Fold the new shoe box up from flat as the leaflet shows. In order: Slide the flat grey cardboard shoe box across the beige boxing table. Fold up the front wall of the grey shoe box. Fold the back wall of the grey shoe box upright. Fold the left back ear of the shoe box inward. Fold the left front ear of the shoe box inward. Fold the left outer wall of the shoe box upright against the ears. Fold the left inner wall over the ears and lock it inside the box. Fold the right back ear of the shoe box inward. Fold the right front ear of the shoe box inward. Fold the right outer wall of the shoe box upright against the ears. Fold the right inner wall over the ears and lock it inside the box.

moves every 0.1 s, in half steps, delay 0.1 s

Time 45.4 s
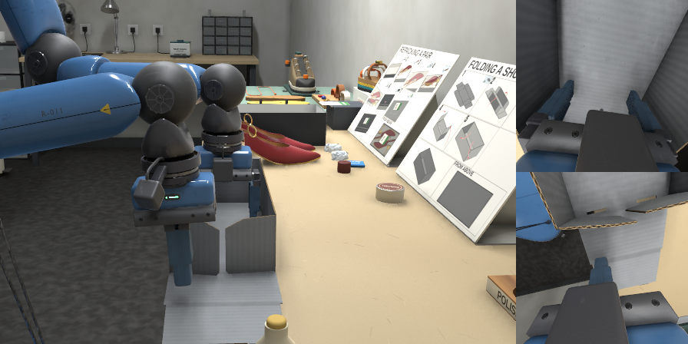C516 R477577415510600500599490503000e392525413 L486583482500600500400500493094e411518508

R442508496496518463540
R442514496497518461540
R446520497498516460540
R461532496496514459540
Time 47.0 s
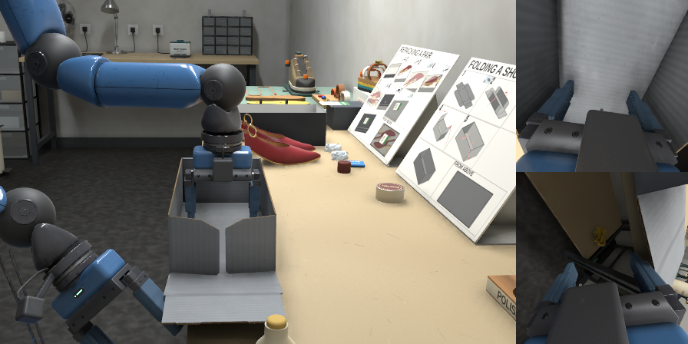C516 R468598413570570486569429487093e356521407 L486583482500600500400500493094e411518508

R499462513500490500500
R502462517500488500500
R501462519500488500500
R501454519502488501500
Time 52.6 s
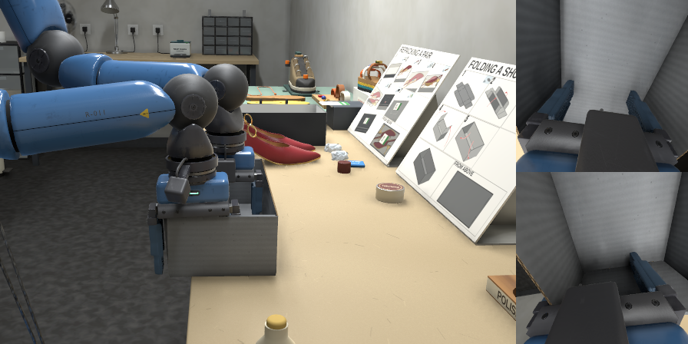C516 R479583437504600500600496508093e402524417 L487583480500600500400500493094e413517507

R503530499
R500516500501506503500 L496524502
R498500503500506504500 L496520502
R496486507
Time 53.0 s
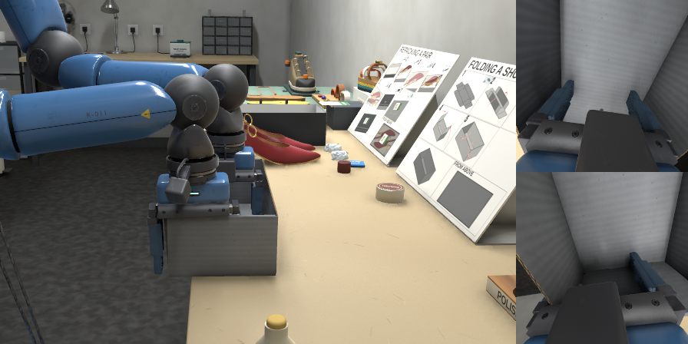C516 R479583438502600501600498508094e402524417 L487583480500600500400500493094e412517507

R494476510499504502500
R494482506
R501494503
hold
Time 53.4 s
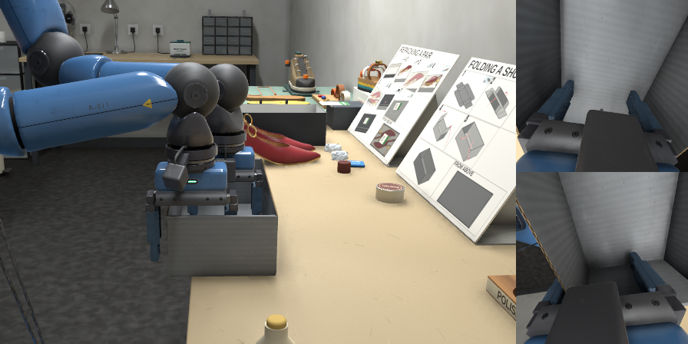C516 R478579439500600500600500506093e401524417 L487583480500600500400500493094e412517507

hold
hold
hold
R501502503
R502502504
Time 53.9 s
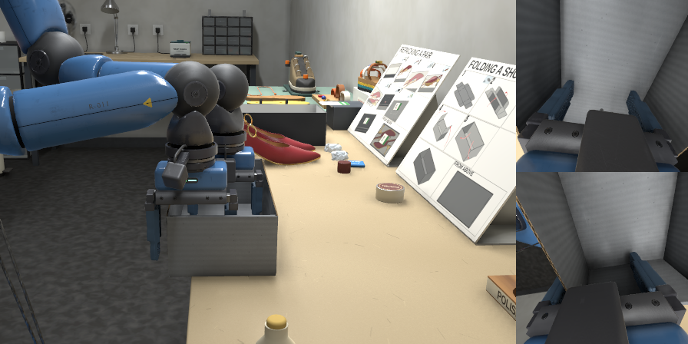C516 R478579439500600500600500506093e401524417 L487583480500600500400500493094e412517507

hold
hold
hold
R505498503 L494508503
R508498507 L491496504
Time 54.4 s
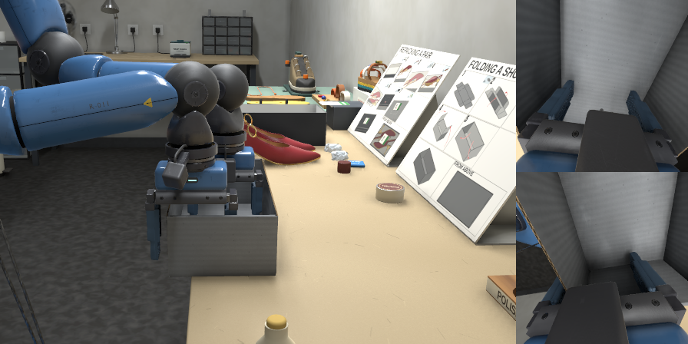C516 R478579440500600500600500506093e402524418 L487583481500600500400500493094e412518507

R506498506 L498484503
R503498502 L511472502
R513498501 L521478500
R527500502 L530492501
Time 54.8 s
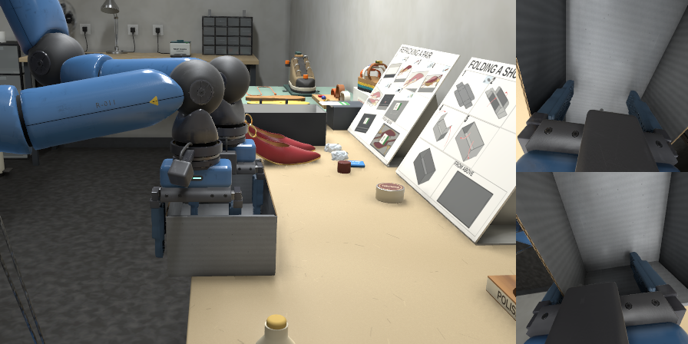C516 R480579441500600500600500506093e404523418 L488579481500600500400500493094e413517507

R540502503 L542500504
R549502503 L549500503
R545500503 L545500503
R531496502 L533496503
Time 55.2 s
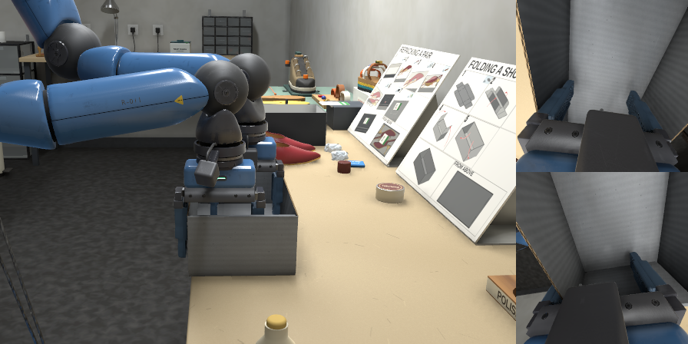C516 R490579441500600500600500506093e413521420 L498579482500600500400499493094e422512506

R507480504 L508480502
R488458505501500498500 L488458500
R484432504501500487500 L486432504501500491500
R491410504501500475500 L495410509502500485500
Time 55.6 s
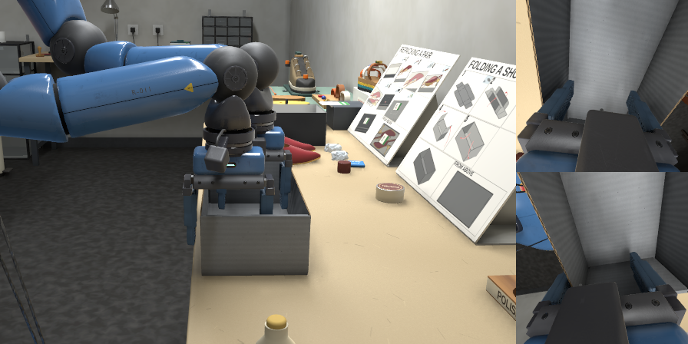C516 R490572442501600500600499506093e413520420 L498573482501600500400501493094e422512506

R492404502501500470500 L496404514502500480500
R489408496502500469500 L491408520503500479500
R477420484502500469500 L469426533502500476500
R464430474503500467500 L448444546503500471500
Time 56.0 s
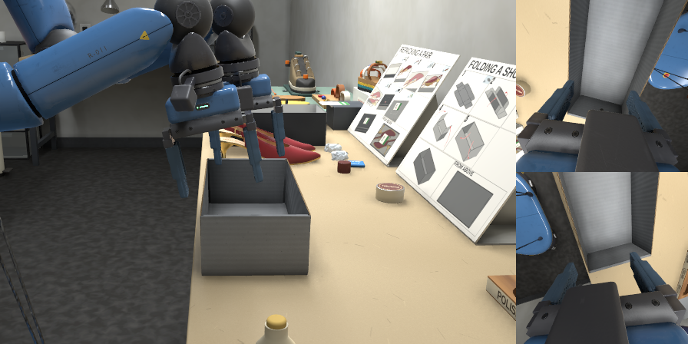C516 R487552442524597501597476506093e404523419 L497552486516599501402516493094e415516508

R454436471502500464500 L436454555502500469500
R453440470501500466500 L433456556502500469500
R460450474501500470500 L433456556504500470500
R471462478501500478500 L436458555503500471500
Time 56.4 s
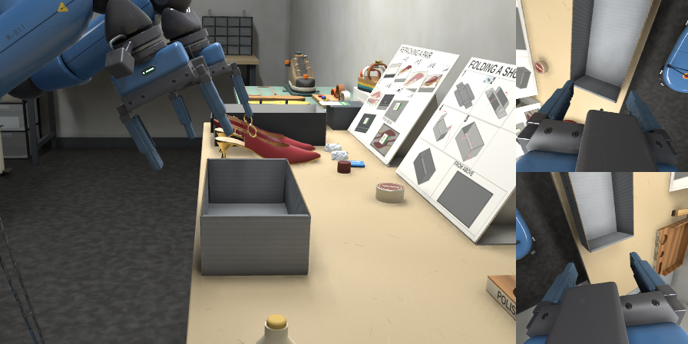C516 R478538435548588503588452505093e386526413 L483542497539592502408539494094e395524515

R486480487500500488500 L447466548502500476500
R498494496 L460474537502500480500
L479486520502500489500
hold
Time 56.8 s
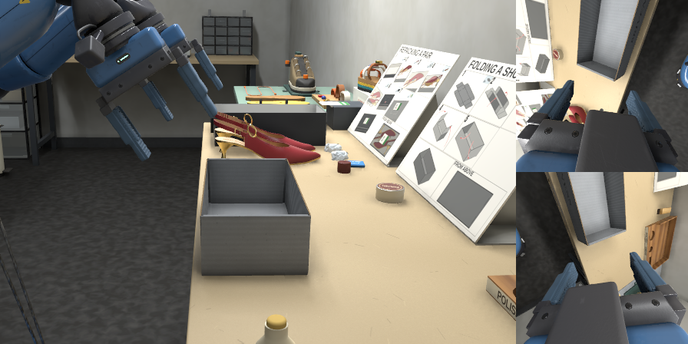C516 R475534433554584503584446505093e378525410 L472535507554584503416554494094e373525521

L500500500
L500500500500500500500
hold
hold
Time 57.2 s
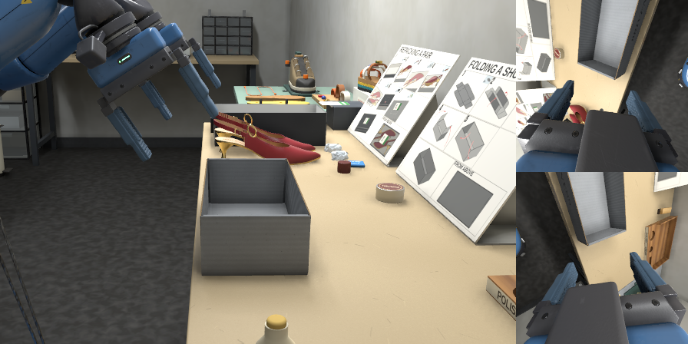C516 R475534433554584503584446505093e378525410 L472535507554584503416554495094e373525521

R498498499 L497500501
R497498498
hold
hold
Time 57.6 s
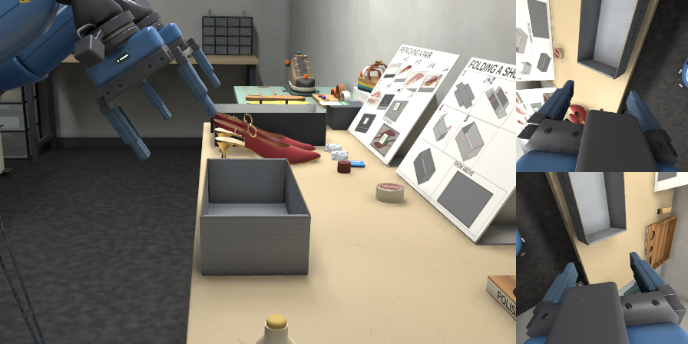C516 R475534433554584503584446505093e378525410 L471535507554584503416554494094e373525521

hold
hold
hold
hold
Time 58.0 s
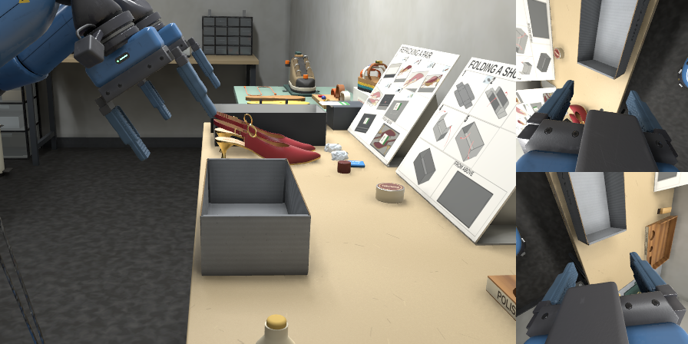C516 R475534433554584503584446505093e378525410 L471535507554584503416554494094e373525521

hold
hold
hold
hold
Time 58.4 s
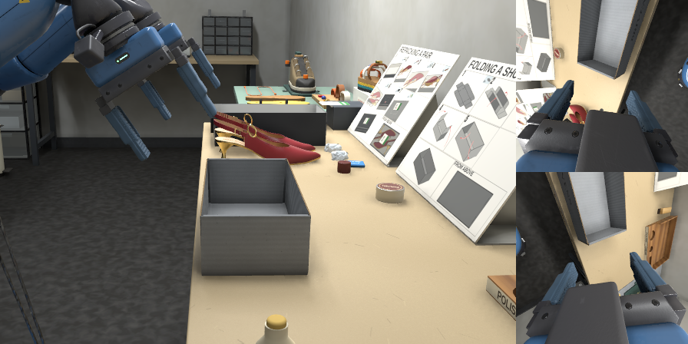C516 R475534433554584503584446505093e378525410 L471535507554584503416554494094e373525521

done
